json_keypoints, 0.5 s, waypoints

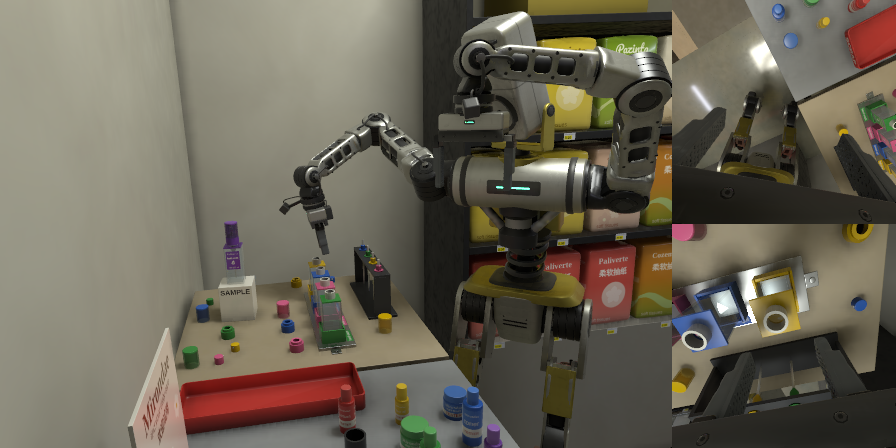R 126 -516 980, -10 13 -99, -77 -64 0, 59. L 404 -10 1236, 0 0 -100, 0 -100 0, 110. Base. Camera 1290 244 1395, -83 -51 -24, -51 86 -5
{"right": {"points": [137.9, -530.9, 1098.3, 156.6, -490.4, 980.0, 95.3, -541.0, 979.7]}, "left": {"points": [404.1, -9.6, 1356.4, 404.0, -74.6, 1236.4, 404.0, 55.4, 1236.4]}, "base": [0.0, 0.0, 0.000]}

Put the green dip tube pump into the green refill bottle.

{"right": {"points": [115.7, -490.6, 1114.4, 109.4, -420.6, 1009.3, 48.2, -471.3, 1009.2]}, "left": {"points": [403.7, -9.5, 1356.6, 403.7, -74.5, 1236.6, 403.7, 55.5, 1236.6]}}
